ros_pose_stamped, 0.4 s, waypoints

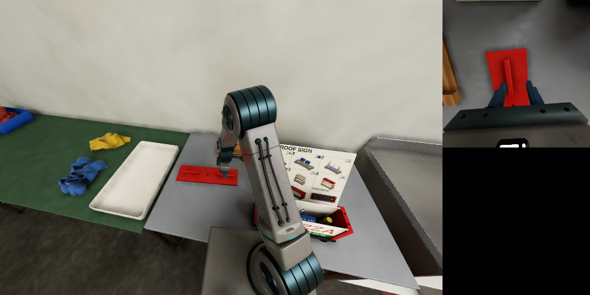R 470 190 83, -1 0 -100, -100 -1 1, 42. Base. Camera 3 159 782, 68 8 -73, 11 -99 0
pose: {position: {x: 0.4695, y: 0.1901, z: 0.0831}, orientation: {x: 0.710, y: -0.704, z: -0.001, w: 0.004}}
gripper: {position: 0.0424}
base: {forward: 0.0000, left: 0.0000, turn_left: 0.000}

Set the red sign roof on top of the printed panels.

pose: {position: {x: 0.4877, y: 0.2331, z: 0.0614}, orientation: {x: 0.710, y: -0.704, z: 0.000, w: 0.000}}
